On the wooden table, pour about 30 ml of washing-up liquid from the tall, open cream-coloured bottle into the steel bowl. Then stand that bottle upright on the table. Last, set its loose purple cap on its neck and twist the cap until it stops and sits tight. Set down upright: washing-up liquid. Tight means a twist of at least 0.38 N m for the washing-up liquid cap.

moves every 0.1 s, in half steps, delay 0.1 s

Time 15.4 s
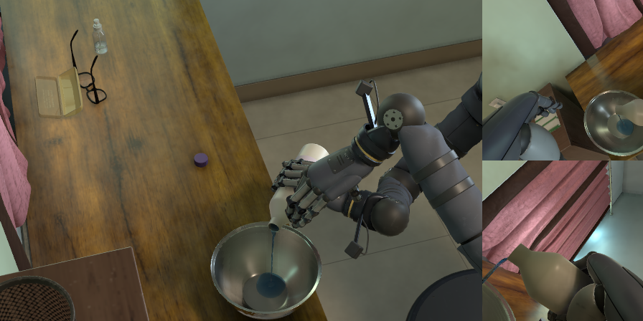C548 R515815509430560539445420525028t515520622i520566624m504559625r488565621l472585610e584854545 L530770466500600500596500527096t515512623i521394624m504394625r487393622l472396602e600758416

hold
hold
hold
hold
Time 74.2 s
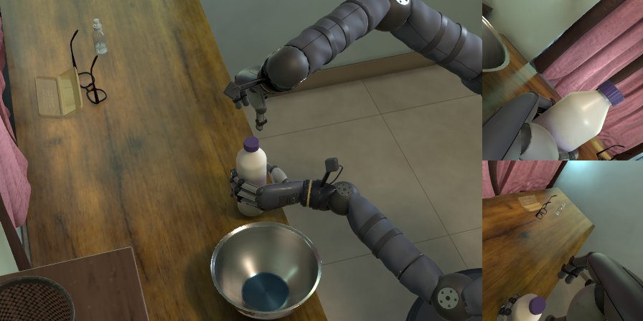C548 R499784535500600500452500588056t515511624i524582625m506582625r490540566l479540559e566747571 L496830539432500574574500568041t516483624i521425625m504429625r488425621l472409609e598837461

Lt500502500i500496500m500496500r500495500
Lt500506500i500492500m500490500r500492500l499492496
Lt500517500i500483500m500482500r500485500l500491496
Lt500524500i500478500m500478501r500482500l500492496
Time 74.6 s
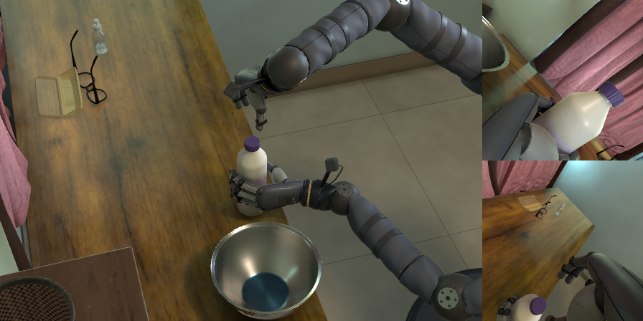C548 R499785535500600500452500588056t515511624i524582625m506582625r490540566l479540559e566747571 L496830539432500574574500568052t516487624i521419625m504421625r488418621l473405607e598837461

Lt499518500i500485500m500481500l500493496
Li500493500r500491500l499495497
Li500497500r500495500
Li500498500m500498500
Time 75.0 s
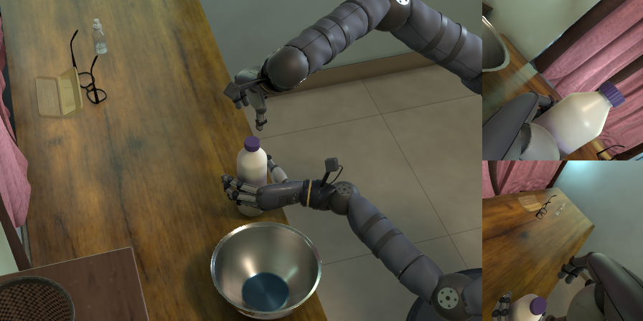C548 R499785535500600500452500588056t515511624i524582625m506582625r490540566l479540559e566747571 L496830539432500574574500568092t515508624i521401625m504400625r488402621l473399604e598837461

Ll499498499
Ll499499500
Lr500499500l499500500
hold
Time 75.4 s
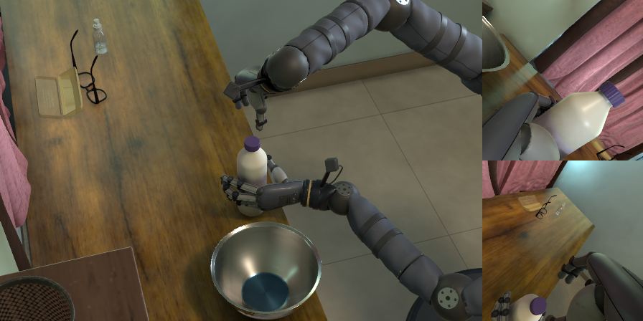C548 R499785535500600500452500588056t515511624i524582625m506582625r490540566l479540559e566747571 L496830539432500574574500568094t515508624i521399625m504399625r488399621l472398604e598837461

hold
hold
hold
hold
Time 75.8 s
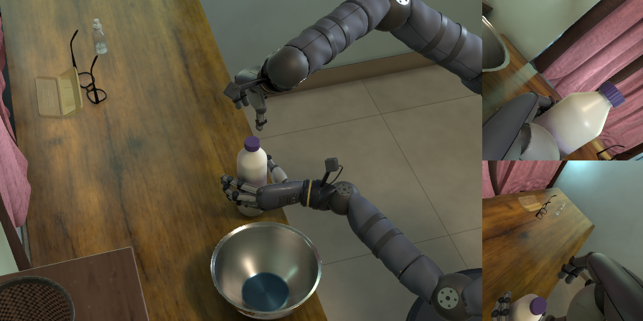C548 R499785535500600500452500588056t515511624i524582625m506582625r490540566l479540559e566747571 L496830539432500574574500568094t515508624i521399625m504398625r488398621l472399604e598837461

hold
hold
L506498495500496500500
L515498487500490500500
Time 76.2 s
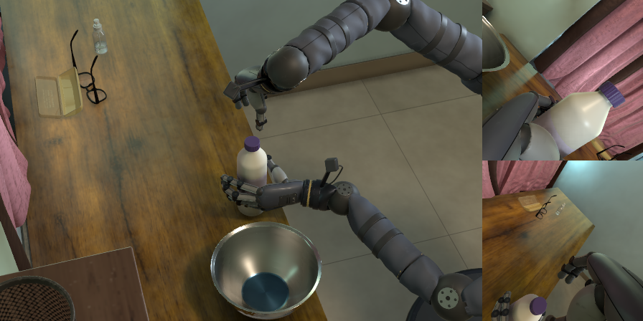C548 R499785535500600500452500588056t515511624i524582625m506582625r490540566l479540559e566747571 L496830539432500574574500568094t515508624i521399625m504398625r488398621l472398604e598837461

L526498481500484500500e504506486
L532496476500480500500e500502484
L539494475500478500500e500502484
L550494473500476500500e500502484
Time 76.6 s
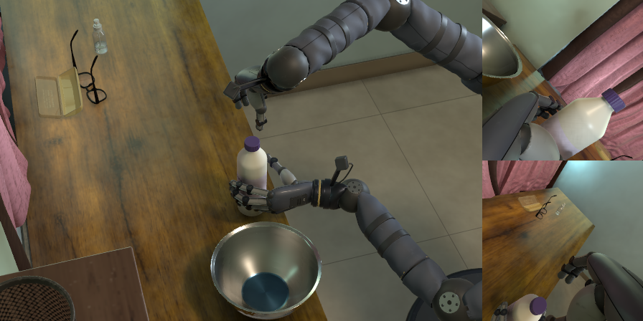C548 R499784535500600500452500588056t515511624i524582625m506582625r490540566l479540559e566747571 L501830535425500566566500575094t515508624i521399625m504398625r488398621l472398604e599839459

L560488472500474500500e498498483
L570488471500474500500e498500486
L567490477501478502500e503506492
L551492483501484502500
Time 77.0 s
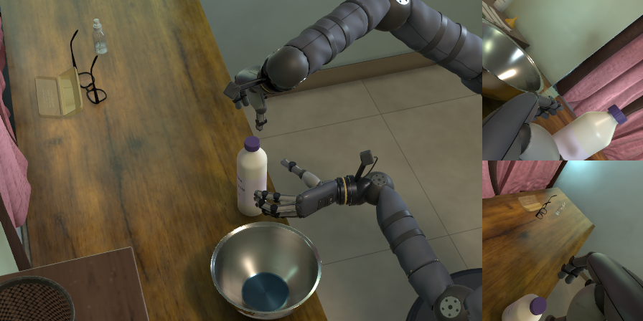C548 R499785535500600500452500588056t515511624i524582625m506582625r490540566l479540559e566747571 L513828528414500551551500586094t515508624i521399625m504398625r488398621l472398604e599839455

L532494488500488500500
hold
hold
L500500500
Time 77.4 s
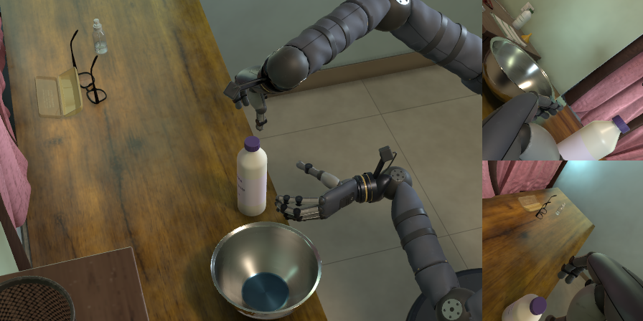C548 R499784535500600500452500588056t515511624i524582625m506582625r490540566l479540559e566747571 L521827525410500543543500590094t515508624i521399625m504398625r488398621l472398604e600841455

hold
hold
hold
hold
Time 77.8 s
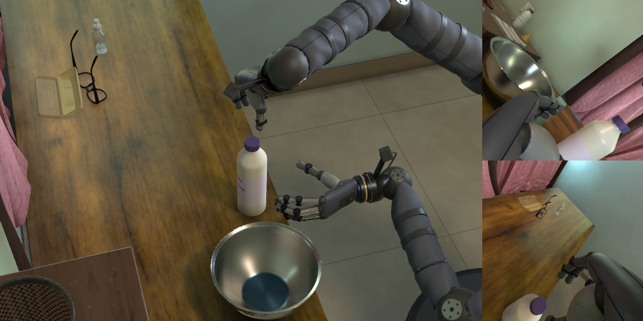C548 R499785535500600500452500588056t515511624i524582625m506582625r490540566l479540559e566747571 L521827525410500543543500590094t515508624i521399625m504398625r488398621l472398604e600841455

hold
hold
hold
hold
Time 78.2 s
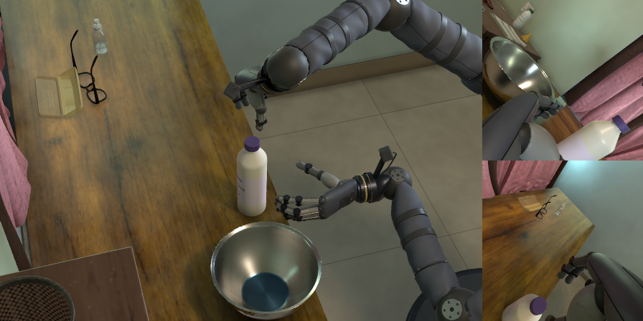C548 R499785535500600500452500588056t515511624i524582625m506582625r490540566l479540559e566747571 L521827525410500543543500590094t515508624i521399625m504398625r488398621l472398604e600841455

hold
hold
hold
hold
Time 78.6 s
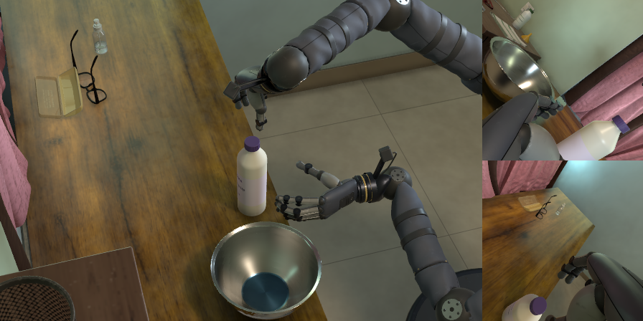C548 R499785535500600500452500588056t515511624i524582625m506582625r490540566l479540559e566747571 L521827525410500543543500590094t515508624i521399625m504398625r488398621l472398604e600841455

hold
hold
hold
hold
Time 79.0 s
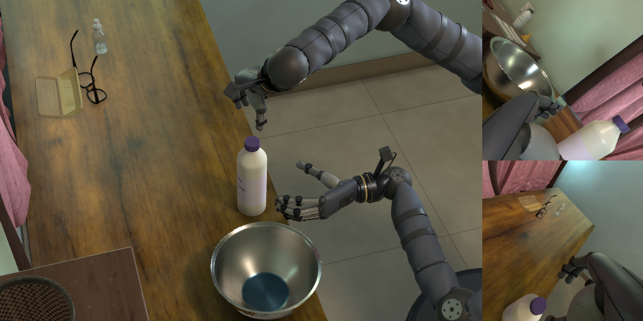C548 R499785535500600500452500588056t515511624i524582625m506582625r490540566l479540559e566747571 L521827525410500543543500590094t515508624i521399625m504398625r488398621l472398604e600841455

done
